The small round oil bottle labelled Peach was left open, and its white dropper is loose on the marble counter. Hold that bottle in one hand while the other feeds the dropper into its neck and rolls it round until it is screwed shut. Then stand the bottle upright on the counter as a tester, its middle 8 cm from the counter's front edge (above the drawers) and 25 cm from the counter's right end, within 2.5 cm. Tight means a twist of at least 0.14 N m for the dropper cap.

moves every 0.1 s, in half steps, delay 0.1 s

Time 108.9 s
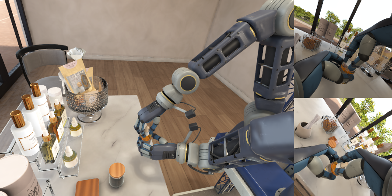C534 R512602347500600500405500470013t513526604i520551605m505553604r492536547e598504371 L513608346441523577579500561034t512486605i517440605m504439606r489441602e574530287

R502498500500526500500t505531484i497486494m500485492e509498459
R502498500500526500500t507534482i497483493m500483491
R502500502500526500500t508535480i497483492m500482490
R502498502500528500500t508535481m500481490e507500463
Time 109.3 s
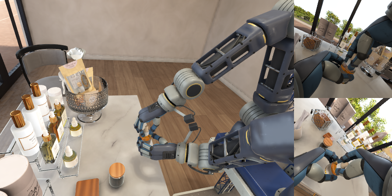C534 R513602347500600500401500488011t510527604i520550605m502553604r492536547e600504362 L513608346441523577579500561034t513486605i517440605m504439606r490441601e574530287

R502498502500532500500 Lt503473493m500509497r500502500
R502498502500536500500e505504458
R502498502500538500500
R500498502500538500500
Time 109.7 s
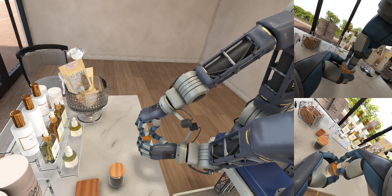C534 R513602347500600500401500511010t509528603i520550604m499551604r492536547e601504354 L513608346441523577580500561034t513486605i517440605m504439606r490441602e574530287

R502498502502528500500
R502498502
R502498502500504502500
hold
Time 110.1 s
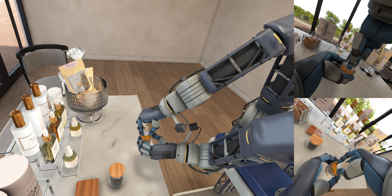C534 R513602347500600501403500526010t507528603i520549604m499552604r492536547e602505350 L513608346441523578580500560034t513486605i517440606m504439606r490441602e574530287

Rt512534481i496483492
hold
R502498502500508500500
R502498502500516500500
